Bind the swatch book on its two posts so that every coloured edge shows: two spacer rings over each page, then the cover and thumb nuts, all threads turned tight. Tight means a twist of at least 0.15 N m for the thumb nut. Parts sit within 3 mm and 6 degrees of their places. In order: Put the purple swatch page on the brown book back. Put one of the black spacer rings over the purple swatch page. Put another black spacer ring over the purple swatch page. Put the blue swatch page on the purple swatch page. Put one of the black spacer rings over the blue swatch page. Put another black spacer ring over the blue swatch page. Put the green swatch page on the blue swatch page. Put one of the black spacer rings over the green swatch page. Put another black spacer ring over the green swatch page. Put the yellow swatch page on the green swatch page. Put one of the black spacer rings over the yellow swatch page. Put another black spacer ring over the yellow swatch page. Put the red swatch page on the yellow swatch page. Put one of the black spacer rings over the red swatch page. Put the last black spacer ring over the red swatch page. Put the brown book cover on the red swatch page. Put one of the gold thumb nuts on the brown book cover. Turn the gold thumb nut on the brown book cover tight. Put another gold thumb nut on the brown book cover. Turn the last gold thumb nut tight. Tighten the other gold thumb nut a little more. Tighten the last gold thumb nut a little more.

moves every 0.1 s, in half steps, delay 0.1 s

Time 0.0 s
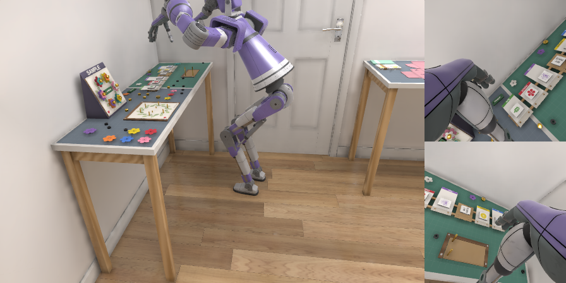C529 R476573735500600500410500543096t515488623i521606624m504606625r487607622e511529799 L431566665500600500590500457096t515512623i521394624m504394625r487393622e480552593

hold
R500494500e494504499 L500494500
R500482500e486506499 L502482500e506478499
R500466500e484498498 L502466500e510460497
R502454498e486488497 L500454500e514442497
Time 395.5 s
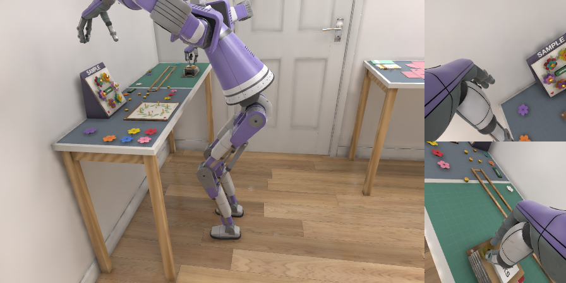C529 R464615727500600500413500450003t515533624i516560626m506544574r490540566e545540710 L397541532500600500598500483096t515512623i521394624m504394625r487393622e471518478

R498500500500392500500
R500502498500394498500
R500502498502394498500
R502502500502392498500
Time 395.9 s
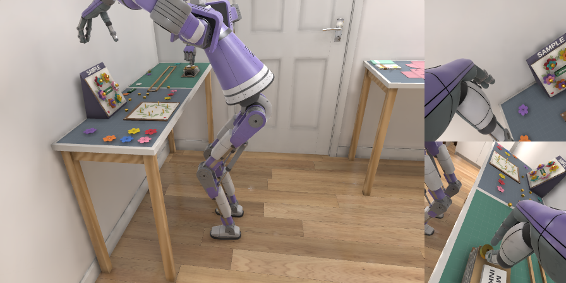C529 R464614726500600500473499404003t515533624i516560626m506544574r490540566e530544718 L397541532500600500598500483096t515512623i521394624m504394625r487393622e471518478

R502502500500392498500
R502502500500392498500
R500502500502394498500
R502502500502396498500
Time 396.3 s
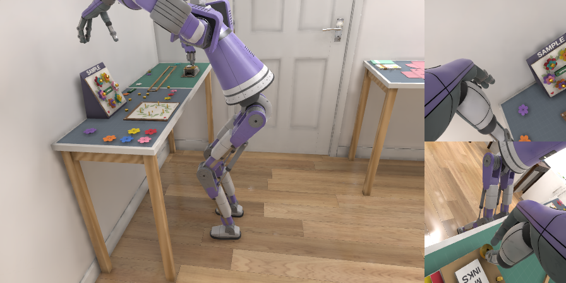C529 R464614726500600499548499412003t515533624i516560626m506544574r490540566e514545723 L397541532500600500598500483096t515512623i521394624m504394625r487393622e471518478

R502502500502392500500
R502502500502394500500
R500500500502420500500
R500500500500464498500
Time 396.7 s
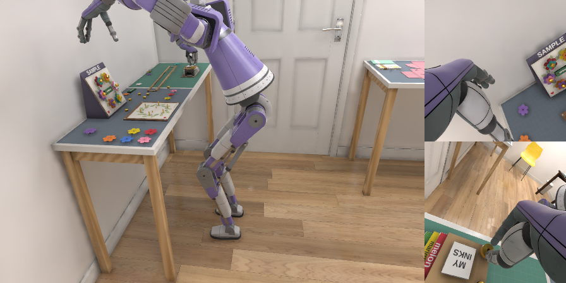C529 R464615726499600500592500462003t515533624i516560626m506544574r490540566e508545723 L397541532500600500598500483096t515512623i521394624m504394625r487393622e471518478

R500500500500490498500
hold
hold
R500506500
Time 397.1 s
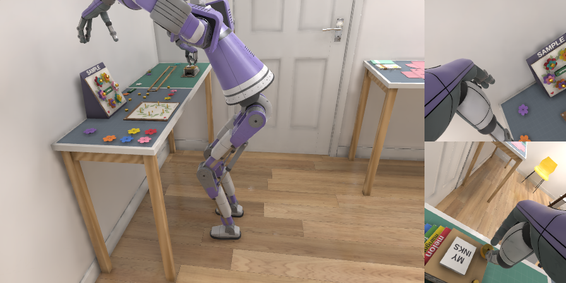C529 R464614726500600500597500478003t515533624i516560626m506544574r490540566e507546724 L397541532500600500598500483096t515512623i521394624m504394625r487393622e471518478

R500516500
R500518500500528500500
R500510500500572500500
R498508502500602502500
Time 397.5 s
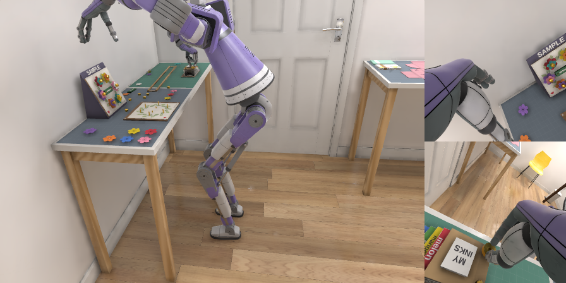C529 R465616726501600500594500465003t515533624i516559625m506544574r490540566e506546724 L397541532500600500598500483096t515512623i521394624m504394625r487393622e471518478

R498508502500612502500i499501500
R498508502500614500500i499502500
R498508502500614500500
R498508502500614500500t501501500e563488490
